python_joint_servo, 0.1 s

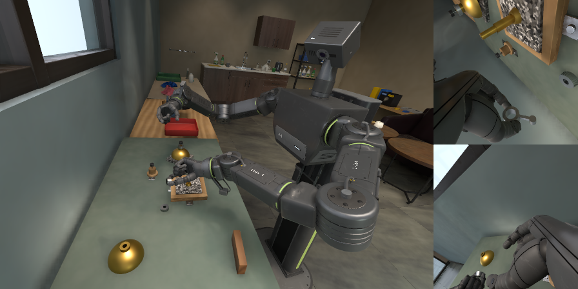R joints 46 44 -26 97 96 -55 54, 578 -140 237, -11 96 -27, 99 8 -14, 27, tips 13 12 105, 13 66 105, 5 37 62, -8 34 55, -18 33 49. L joints 81 42 -99 114 5 -44 -2, 594 65 113, 94 17 -31, -12 98 17, 9, tips 14 -24 104, 14 -54 105, 6 -38 53, -9 -35 47, -18 -35 43. Torso joints 723. Base. Camera 645 559 512, -32 -83 -46, -95 30 11
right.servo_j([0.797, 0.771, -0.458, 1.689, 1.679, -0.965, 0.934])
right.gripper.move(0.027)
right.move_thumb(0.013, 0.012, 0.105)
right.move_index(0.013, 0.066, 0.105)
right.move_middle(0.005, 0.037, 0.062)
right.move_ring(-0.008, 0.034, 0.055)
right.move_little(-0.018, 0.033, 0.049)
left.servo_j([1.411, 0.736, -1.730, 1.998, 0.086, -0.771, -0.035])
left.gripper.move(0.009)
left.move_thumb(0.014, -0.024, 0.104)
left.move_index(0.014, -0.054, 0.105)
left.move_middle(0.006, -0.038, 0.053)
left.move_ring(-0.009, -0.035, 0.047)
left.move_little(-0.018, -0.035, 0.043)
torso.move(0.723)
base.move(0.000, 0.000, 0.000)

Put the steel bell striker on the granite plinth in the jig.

right.servo_j([0.972, 0.607, -0.619, 1.478, 1.638, -1.121, 1.003])
right.move_thumb(0.013, 0.013, 0.105)
right.move_index(0.013, 0.067, 0.105)
right.move_middle(0.004, 0.037, 0.062)
right.move_ring(-0.008, 0.034, 0.056)
right.move_little(-0.017, 0.033, 0.049)
left.servo_j([1.426, 0.778, -1.784, 2.027, -0.027, -0.718, -0.147])
left.gripper.move(0.000)
left.move_thumb(0.015, -0.035, 0.101)
left.move_index(0.015, -0.044, 0.102)
